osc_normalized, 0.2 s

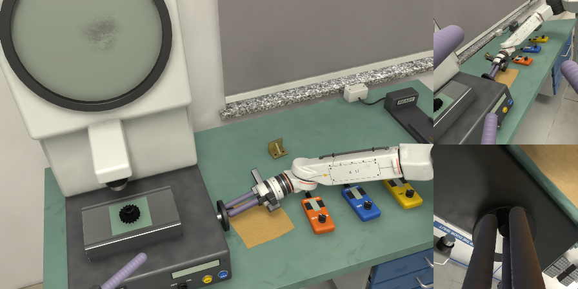R 710 -358 66, 63 75 -20, -13 -16 -98, 18. L 608 76 378, -15 -98 -12, -99 16 -6, 116. Camera 285 349 1048, 40 -63 -66, -87 -48 -7

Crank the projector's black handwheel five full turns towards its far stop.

[-0.085, 0.088, -0.057, 0.000, 0.000, 0.000, 0.80, 0.000, 0.000, 0.000, 0.000, 0.000, 0.000, -1.00]
